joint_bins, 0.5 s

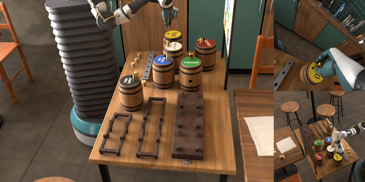R joints 22 28 100 63 -100 -50, 465 -280 204, -2 -1 -100, 38 93 -2, 8, tips 15 35 124, 24 58 125, 6 58 125, -10 42 56, -22 42 51. Torso joints 427. Base. Camera 235 -1785 918, 1 80 -60, 99 -8 -10

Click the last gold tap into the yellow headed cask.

119 131 125 133 146 120 0 128 128 128 128 128 128 128 128 128 128 129 127 128 128 128 128 128 128 128
